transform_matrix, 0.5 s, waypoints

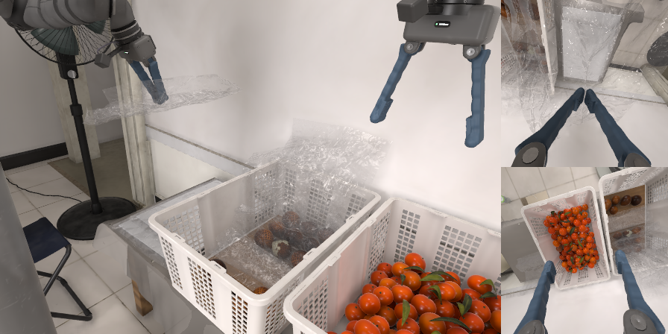R 503 -517 484, 0 0 -100, 11 99 0, 124. L 465 110 425, 41 0 -91, 1 100 0, 2. Camera -20 -623 624, 69 59 -42, 66 -75 3
right matrix: -0.994 0.106 -0.001 0.503 0.106 0.994 0.000 -0.517 0.001 -0.001 -1.000 0.484; gripper: 0.124
left matrix: -0.912 0.008 0.411 0.465 0.008 1.000 -0.001 0.110 -0.411 0.003 -0.912 0.425; gripper: 0.002

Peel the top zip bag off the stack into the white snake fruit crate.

right matrix: -0.994 0.105 0.000 0.503 0.105 0.994 0.000 -0.517 0.000 0.000 -1.000 0.484
left matrix: -0.896 0.206 0.394 0.462 0.188 0.979 -0.084 0.070 -0.403 -0.001 -0.915 0.460; gripper: 0.005
